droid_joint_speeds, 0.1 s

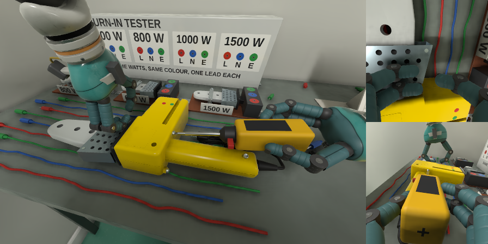R joints 75 58 -110 89 24 56 115, 389 -83 81, -12 98 -14, 97 14 18, 36, tips 0 -28 145, 12 27 145, -12 23 146. L joints 75 67 -83 126 -120 70 82, 403 200 55, 27 -1 -96, 96 0 27, 18, tips 0 19 130, 12 -18 131, -12 -13 125. Torso joints 483. Base. Head 14 40. Camera 189 20 249, 75 18 -64, 23 -97 0

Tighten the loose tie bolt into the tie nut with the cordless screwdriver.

[0.00, -0.01, 0.02, 0.06, 0.01, -0.07, -0.02, 0.83, 0.000, 0.000, 0.000, 0.000, 0.000, 0.000, 0.000, 0.000, 0.000, 0.00, 0.02, 0.00, 0.01, 0.00, -0.01, 0.00, 0.84, 0.000, 0.000, 0.000, 0.000, 0.000, 0.000, 0.000, 0.000, 0.000, -0.001, 0.000, 0.000, 0.00, 0.00, 0.00]
